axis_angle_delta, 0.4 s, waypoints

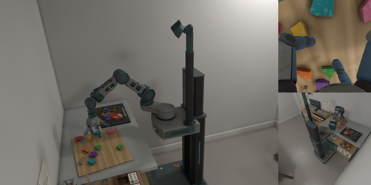R 608 -10 66, 0 0 -100, -60 80 0, 60, tips 0 -40 158, 124 0 138, 0 39 158, -124 0 138. Base. Camera 544 1517 1042, -17 -90 -41, -97 22 -8

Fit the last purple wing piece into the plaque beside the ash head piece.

position: 3.2 14.5 -0.3; rotation: 0.02 0.00 1.00 23.3; gripper: 6.0; thumb: 0.0 0.0 0.0; index: 0.0 0.0 0.0; middle: 0.0 0.0 0.0; ring: 0.0 0.0 0.1
base: 0.0 0.0 0.0
